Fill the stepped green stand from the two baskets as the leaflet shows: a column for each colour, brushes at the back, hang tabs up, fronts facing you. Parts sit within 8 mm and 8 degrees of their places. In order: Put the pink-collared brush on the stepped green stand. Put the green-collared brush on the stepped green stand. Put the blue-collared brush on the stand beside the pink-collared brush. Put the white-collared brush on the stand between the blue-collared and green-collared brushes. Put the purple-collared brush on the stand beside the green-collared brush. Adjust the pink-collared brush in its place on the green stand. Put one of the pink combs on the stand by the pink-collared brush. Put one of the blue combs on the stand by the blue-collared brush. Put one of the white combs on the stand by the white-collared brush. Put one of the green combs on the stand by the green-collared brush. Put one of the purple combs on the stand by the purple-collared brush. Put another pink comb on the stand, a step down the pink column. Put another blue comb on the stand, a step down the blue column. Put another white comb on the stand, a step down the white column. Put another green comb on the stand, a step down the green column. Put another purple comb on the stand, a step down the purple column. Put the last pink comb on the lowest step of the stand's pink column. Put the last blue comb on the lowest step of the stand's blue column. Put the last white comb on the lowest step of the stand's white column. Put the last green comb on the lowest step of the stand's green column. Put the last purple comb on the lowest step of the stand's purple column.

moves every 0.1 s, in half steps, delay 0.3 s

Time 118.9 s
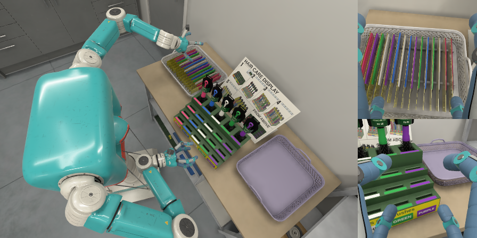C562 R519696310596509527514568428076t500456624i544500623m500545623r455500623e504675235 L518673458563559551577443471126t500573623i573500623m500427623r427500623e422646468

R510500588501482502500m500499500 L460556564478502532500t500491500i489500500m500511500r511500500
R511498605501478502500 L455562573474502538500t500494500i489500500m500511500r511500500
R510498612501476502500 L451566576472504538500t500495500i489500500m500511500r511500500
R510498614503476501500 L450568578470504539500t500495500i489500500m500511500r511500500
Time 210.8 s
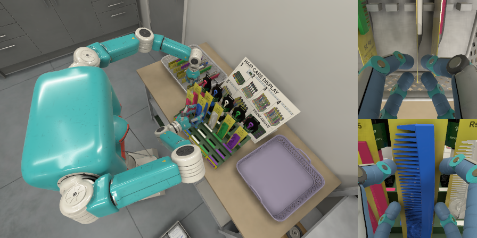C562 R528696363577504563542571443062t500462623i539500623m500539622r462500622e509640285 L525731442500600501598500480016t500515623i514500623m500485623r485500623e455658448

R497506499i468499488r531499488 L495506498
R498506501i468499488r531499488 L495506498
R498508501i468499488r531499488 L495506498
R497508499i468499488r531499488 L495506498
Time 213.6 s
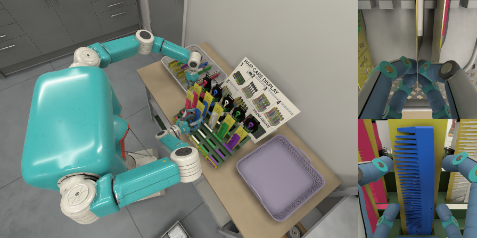C562 R528707363577504563542571443073t500457622i544500623m500544623r457500623e508649287 L524735441500600500598500480000t500506622i506500622m500494622r494500623e455661447

R473432461536500546500i503500500 L499398496498500501500
R494426472550502565500 L496378491496502500500
R506426483554504576500e519464403 L494368479492504501500
R509426484555506578500e512468406 L491368469489508500500
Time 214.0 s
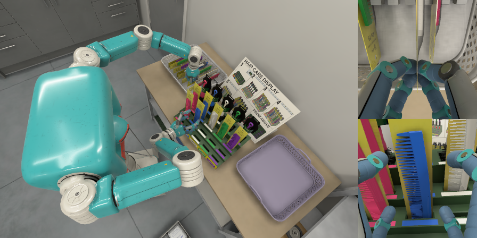C562 R520702356577507564535578449085t500451623i549500623m500549623r451500623e510647281 L524724441500600500598500480000t500506622i506500622m500494622r494500623e454655450

R509426484553510578500 L486372458485512499500
R509426484552512581500 L484376446480514499500
R509426484552516581500 L484380440478516498500
R511426483549520580500 L483384436478518498500
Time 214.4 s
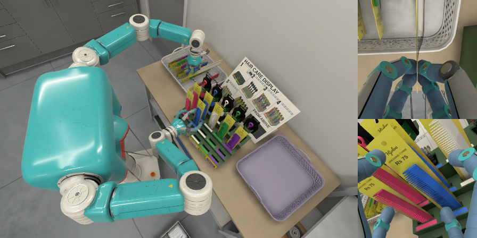C562 R520687351571521567486598484088t500449623i550500623m500551623r450500623e514639261 L523697437500600495597499477000t500506622i506500622m500494622r494500623e452642453

R511428483545522581500 L482386434478518498500
R509428484542524583500 L481388432475518496500
R508428482540528583500e486470458 L481394426474518495500
R509428484538530584500e486466463 L479400420474518493500
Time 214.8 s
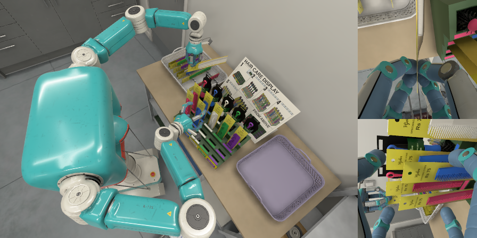C562 R523672348562536570433570524088t500449623i550500623m500551623r450500623e513636244 L520672424500598480594493467000t500506622i506500622m500494622r494500623e451633453

R511428483536532585500 L475410411471520492500
R511428483533536584500 L474424401471520492500
R509428484530538585500 L473440393471518490500
R509428484525538585500 L470458385470518488500
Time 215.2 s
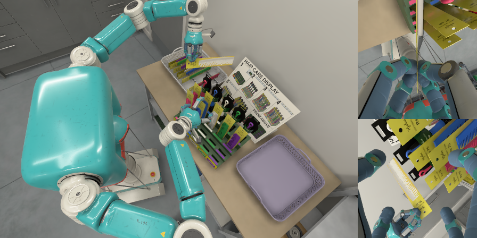C562 R525657344550548572416508553088t500449623i550500623m500551623r450500623e510630234 L516649408500593462588482456000t500506622i506500622m500494622r494500623e453626450

R509428484523540583500 L469476388470518488500
R509428484521544584500 L471490393472516489500
R509428484519546585500 L476496413479512491500
R510430486514546584500 L483498438485508493500
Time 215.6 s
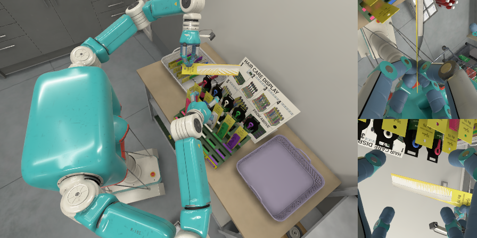C562 R527642341536559573448448568088t500449623i550500623m500551623r450500623e508624231 L510636385500582443579465450000t500506622i506500622m500494622r494500623e455626448

R509438495512546583500 L489496464490504495500
R509454507509546582500e501474532
R508486527504540567500 L497498499
R507522547502528546500
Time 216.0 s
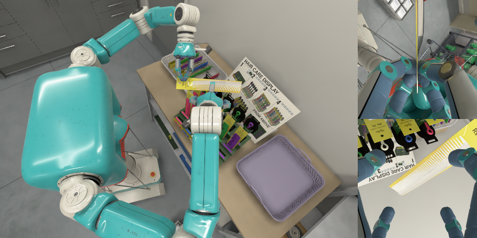C562 R530627337521566572514425565088t500449623i550500623m500551623r450500623e507620233 L505635366499572431572452449000t500506622i506500622m500494622r494500623e459630445

R505540554502516527500
R503538544501510515500
R499524526
R497510510
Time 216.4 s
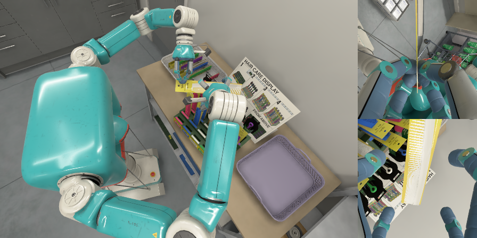C562 R531624343507570572565442549088t500449623i550500623m500551623r450500623e509617241 L505635364500571430571451450000t500506622i506500622m500494622r494500623e459631445

R498500501500500500500
hold
hold
R496502508500500500500
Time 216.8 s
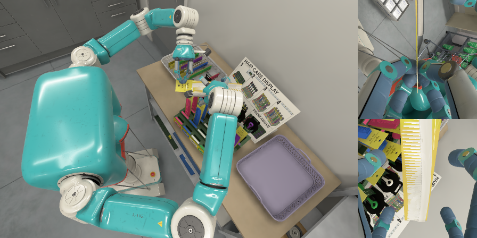C562 R532630349506570572571447546088t500449623i550500623m500551623r450500623e510619246 L505635364499571430571451450000t500506622i506500622m500494622r494500623e459631445

R494512517499502503500
R495520526498502505500
R496522529
R497520527501500502500
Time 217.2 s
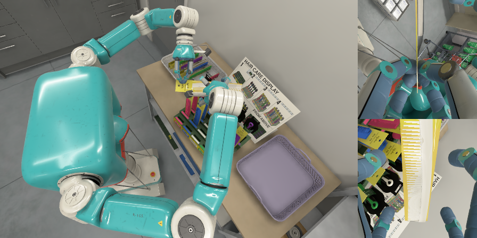C562 R532631350505570571571447546088t500449623i550500623m500551623r450500623e510620247 L505635364499571430571451450000t500506622i506500622m500494622r494500623e459631445

R497518520501502502500t500502500i499500500m500499500r501500500 Lt500481487r530500475
R497512514t500506500i495500500m500495500r505500500
hold
Ri495500500m500495500r505500500
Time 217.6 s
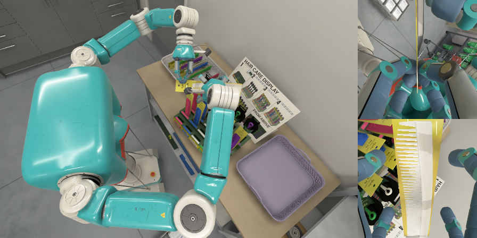C562 R532636356504571571573450546088t500449623i550500623m500551623r450500623e511621252 L505635364499571430571451450000t500506622i506500622m500494622r494500623e459631445

Rt500504500i495500500m500495500r505500500
Rt500505500i495500500m500495500r505500500
Ri495500500m500495500r505500500
Rt500505500i495500500m500495500r505500500
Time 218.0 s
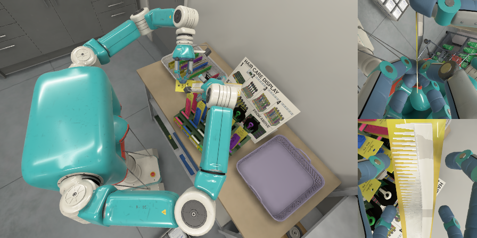C562 R532638358504571571574450545078t500455623i546500623m500547623r454500623e512622253 L505635364499571430571451450000t500506622i506500622m500494622r494500623e459631445

Rt500500501i495500500m500495500r505500500 Lt500482487i473500478m500526479r529500476
Rt500501500i498500500m500498500r502500500 Lt500491494i486500491m500514491r515500490
Rt500510498i485500497m500485497r515500497 L498496501t500501500i500500501m500500501r500500501
Rt500520494i473500492m500473492r527500492 L498494501t500502500i501500500m500498500r498500500
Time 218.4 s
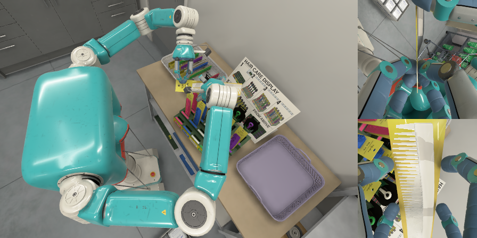C562 R532638357504571571574450545069t500459623i541500623m500542623r459500623e512622253 L505635364500571430571451450000t500506622i506500622m500494622r494500623e459631445

Rt500525492i466500487m500466488r534500487 L499494503t500502500i502500500m500498500r498500500
R496500484499498498500i468500488 L498484511t500503500i503500499m500497499r497500499
R496504461500496494500i468500488r532500488 L498470529t500505499i506500499m500494499r494500499
R498514454501484474500e497510448 L495474555504498500500t500505500m500495500r494500499
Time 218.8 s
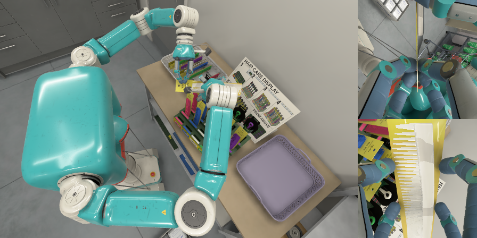C562 R532638357504571571574450545064t500461622i538500623m500539623r462500623e512622253 L505634364499571430571451450004t500509623i508500624m500491623r492500624e459631445

R497528463499466447500m500470489r530500489e496512450 L493496579510496503500i504500500r495500500
R494538479495454423500e495512459 L491530597513492506500i502500501m500498501r498500501
R496542489492448411500 L492560603516490509500
R495542491488446406500 L492574603521490509500e447516541
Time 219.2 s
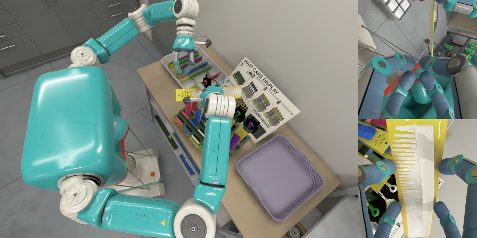C562 R532640350508570571562441551062t500462622i538500623m500537623r463500622e511623246 L505631373500572431572452449013t500514623i513500622m500487622r486500623e457629447

R496544491484446406500 L490578600521488509500e448512537
R495542491479448405500 L488578600520488508500
R495544491475452405500 L489578602520488508500
R497542493471454404500 L491576602520488508500
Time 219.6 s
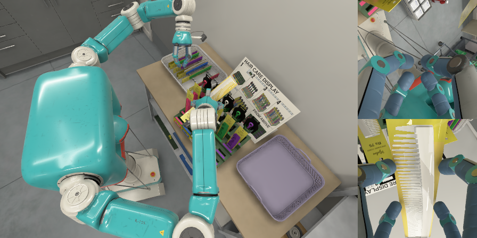C562 R531650348525564572491427568062t500462622i538500623m500537623r463500623e510627238 L504644395500580441578463450016t500515623i515500623m500486623r485500624e447631456

R496544491467456406500 L491576602522486507500
R496544491464460404500 L491578602522486507500
R496542491460462404500 L491578602519486506500
R497542493456464405500e504504511 L491578602519486506500
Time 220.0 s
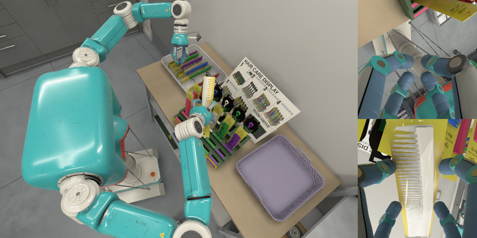C562 R531660346542555572428473563062t500462622i538500623m500537623r463500623e510629235 L502662418500588453585475453016t500515623i515500623m500486623r485500624e437635462

R497542493454468406500e505502519 L489578602521486505500
R497544493452472407500 L489578602521486505500
R497544493449474408500 L491576602520486503500
R497542493446478407500 L493576601520486503500
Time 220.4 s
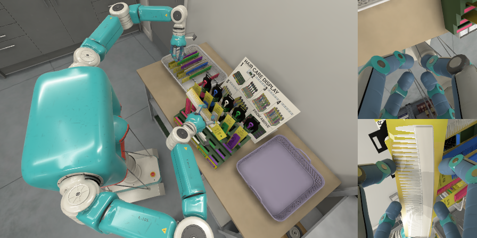C562 R531670344557543570420547536062t500462622i538500623m500537623r463500623e510631236 L500679440500594466590485459016t500515623i515500623m500486623r485500624e430638465

R495542493444482408500i468499488m501470488r530499488 L490578600520486503500
R501542497444488412500i468499488m501470488r530499488 L490578600522486500500
R510540505444492418500i468499488m501470488r530499488 L491578602522484500500
R520534514449496427500i468499488m501470488r530499488e505500575 L491580591520486501500
